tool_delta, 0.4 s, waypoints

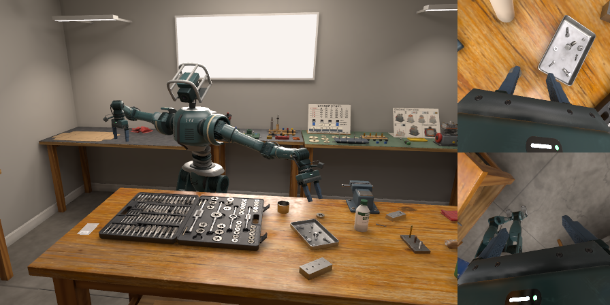R -682 516 2012, 1 100 0, -80 1 61, 110. L 393 645 1390, 26 86 -45, -85 -1 -52, 54. Base. Camera 756, 0 29 96, 100 1 0

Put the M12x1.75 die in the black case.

R500500501499500500500 L482452529501500500500 B500500500
